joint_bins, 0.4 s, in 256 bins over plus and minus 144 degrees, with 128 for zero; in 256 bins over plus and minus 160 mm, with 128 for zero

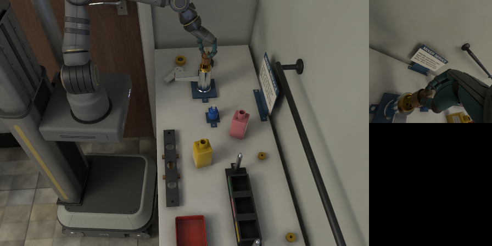R joints -99 39 -84 105 14 44 44, 472 183 205, 0 0 -100, 90 -43 0, 16, tips 13 24 104, 18 54 105, 4 53 106. Torso joints 487. Base. Camera 428 -743 1007, -2 60 -80, 100 4 0

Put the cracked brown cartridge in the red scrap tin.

134 124 126 130 126 124 122 4 128 128 128 128 128 128 128 128 128 128 128 128 128
